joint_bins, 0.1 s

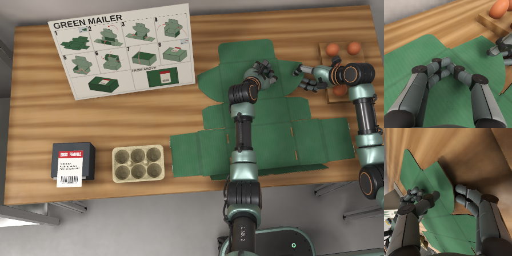R joints 40 -3 62 26 -80 129, 699 -106 27, 36 47 -81, -49 -64 -59, 30, tips 0 -24 145, 12 22 146, -12 23 146. L joints 40 -12 52 26 -52 43, 748 -1 25, 59 -54 -61, -68 -73 -1, 0, tips 0 7 144, 12 -2 146, -12 -2 145. Torso joints 651. Base. Camera 178 330 1322, 29 -3 -96, -12 -99 0

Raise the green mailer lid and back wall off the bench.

133 126 119 126 132 128 60 128 128 128 128 128 128 128 128 128 128 128 129 128 128 128 0 128 128 128 128 128 128 128 128 128 128 128 128 128
